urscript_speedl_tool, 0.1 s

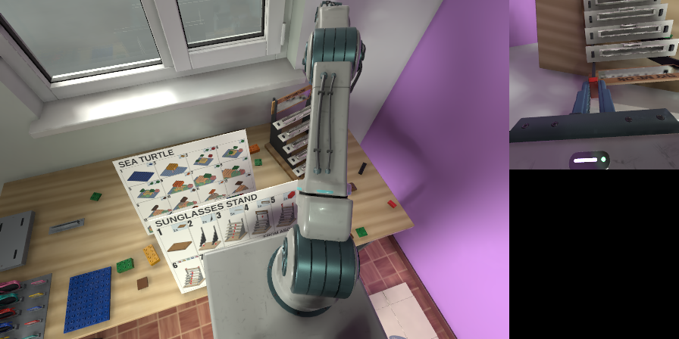R 222 587 775, 1 100 0, -84 0 -54, 12. Base. Head -14 57. Camera 871, 0 84 54, 100 0 0

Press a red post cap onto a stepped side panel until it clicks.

speedl(in_tool([0.000, 0.000, 0.000, 0.00, 0.00, 0.00]), a=5)
rq_move(195)
set_base([0.000, 0.000, 0.00])
set_head([0.00, 0.00])
